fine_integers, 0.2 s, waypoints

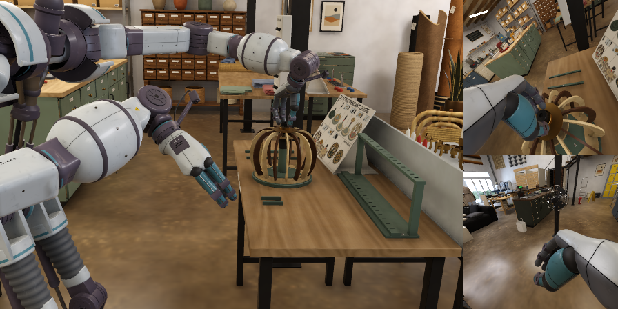R 608 -225 1063, 53 25 -81, 44 -90 0, 15, tips 21 40 154, 33 75 155, 9 75 155. L 652 599 1054, 0 -1 -100, 70 -71 1, 31, tips 22 -33 153, 34 -84 155, 9 -84 155. Base. Camera 827 -1150 1437, -20 94 -29, 98 22 2
60818,-22489,106310,-27935,-6457,-9043,1472,2129,4019,15352,3343,7516,15485,940,7546,15499,65184,59868,105360,29007,11892,-45,3061,2173,-3260,15327,3406,-8356,15515,853,-8365,15462,0,0,0

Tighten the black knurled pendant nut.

60697,-22480,106322,-27923,-6463,-9048,1429,2138,3975,15330,3344,7510,15486,943,7549,15503,65053,59897,105293,29002,11941,-93,3068,2162,-3217,15279,3404,-8318,15513,852,-8370,15458,-5,-9,0
